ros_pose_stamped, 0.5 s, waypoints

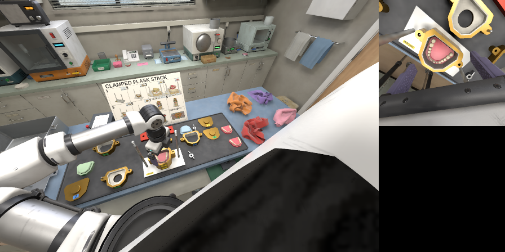R 546 -105 104, 2 0 -100, 59 -81 1, 110. Base. Camera 235 -44 610, 55 -37 -75, -56 -83 0
pose: {position: {x: 0.5464, y: -0.1045, z: 0.1038}, orientation: {x: 0.950, y: 0.312, z: 0.011, w: 0.002}}
gripper: {position: 0.1098}
base: {forward: 0.0000, left: 0.0000, turn_left: 0.000}

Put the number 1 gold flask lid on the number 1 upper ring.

pose: {position: {x: 0.5503, y: -0.1167, z: 0.2253}, orientation: {x: 0.950, y: 0.312, z: 0.011, w: 0.002}}
gripper: {position: 0.1100}
